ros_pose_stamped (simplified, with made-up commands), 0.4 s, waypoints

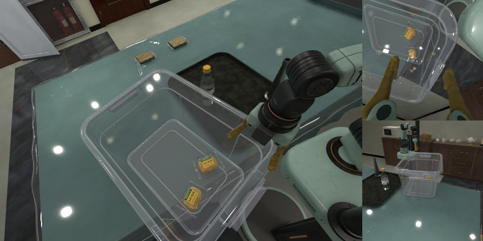R 158 266 338, 4 20 -98, -92 -38 -12, 100. Camera 21 449 756, 58 -11 -81, -38 -91 -14
pose: {position: {x: 0.1580, y: 0.2661, z: 0.3375}, orientation: {x: -0.830, y: 0.548, z: 0.037, w: 0.096}}
gripper: {position: 0.0995}

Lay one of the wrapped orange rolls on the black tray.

pose: {position: {x: 0.2124, y: 0.3382, z: 0.2856}, orientation: {x: -0.844, y: 0.510, z: 0.128, w: 0.104}}
